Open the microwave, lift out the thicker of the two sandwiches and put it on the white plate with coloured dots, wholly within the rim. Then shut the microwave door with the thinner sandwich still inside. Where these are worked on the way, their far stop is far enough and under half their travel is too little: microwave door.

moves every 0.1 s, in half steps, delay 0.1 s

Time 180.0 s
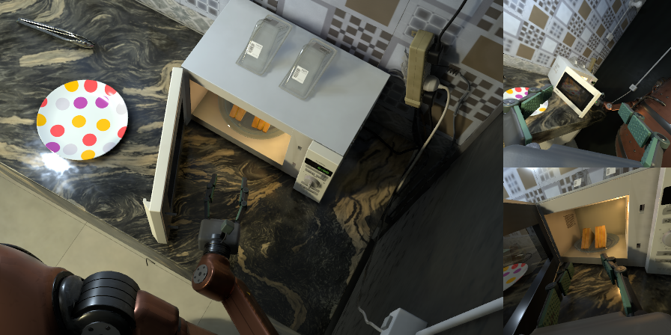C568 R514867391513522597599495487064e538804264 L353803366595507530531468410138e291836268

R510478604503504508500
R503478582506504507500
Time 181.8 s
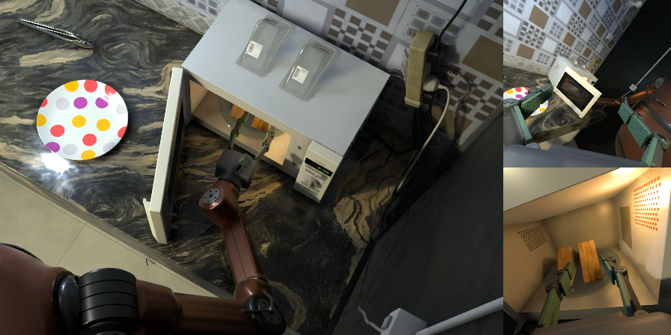C568 R533871434539515591592500461064e525826296 L353803366595507530531468410138e291836268

R531508554500504500500
R525504546
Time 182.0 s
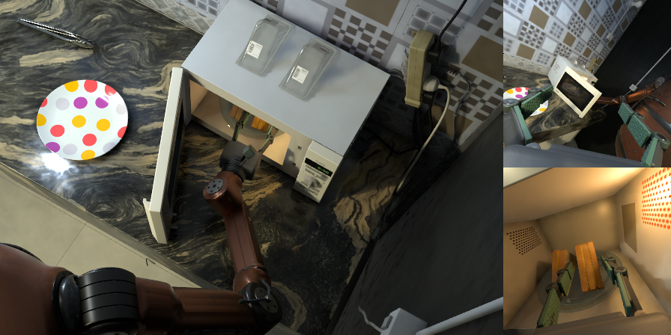C568 R536872439540515591592500460064e524826301 L353803366595507530531468410138e291836268

R519504539
R516502536
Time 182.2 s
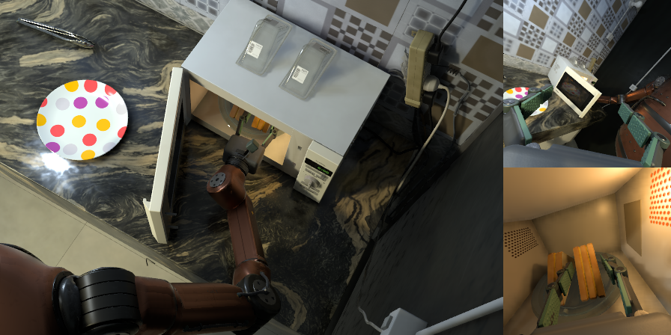C568 R538873442540515590591500459064e523826305 L353803366595507530531468410138e291836268

R514502531
R512500524
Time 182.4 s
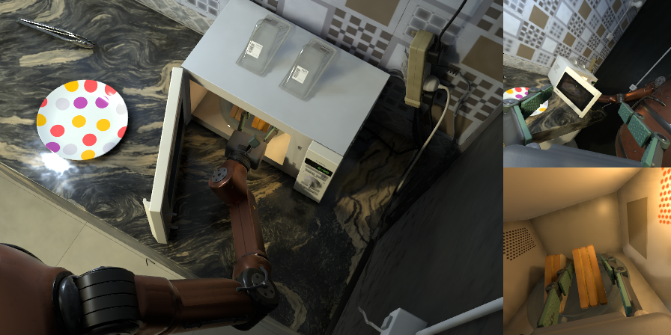C568 R539873445540515590591500459064e522826308 L353803366595507530531468410138e291836268

R507500515
hold
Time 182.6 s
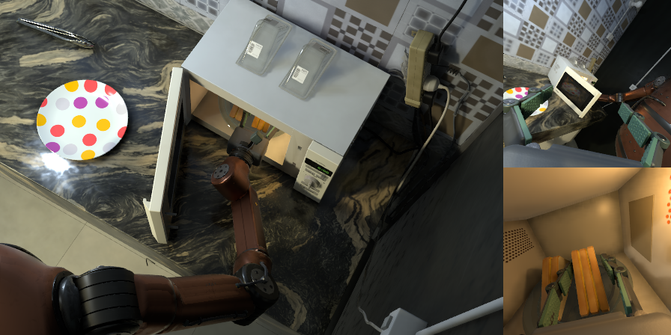C568 R540873447540515590591500459064e522826309 L353803366595507530531468410138e291836268

hold
R500500500500502500471
